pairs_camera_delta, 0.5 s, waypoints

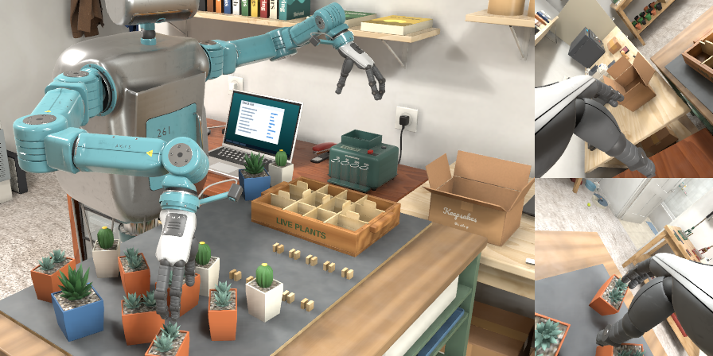R -141 191 1037, 0 93 37, -19 37 -91, 84, tips 15 -3 124, 21 96 126, 4 96 125. L 252 -237 1761, 0 93 37, -85 -20 48, 96, tips 15 12 123, 21 -106 124, 4 -106 125. Base. Camera 695, 1 -93 -37

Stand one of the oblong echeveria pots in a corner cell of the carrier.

R: position x=-11 y=+12 z=-33 rotation rx=-0.5 ry=-0.1 rz=+0.2 thumb thumb_x=+0 thumb_y=+0 thumb_z=+0 index index_x=+0 index_y=+0 index_z=+0 middle middle_x=+0 middle_y=+0 middle_z=+0
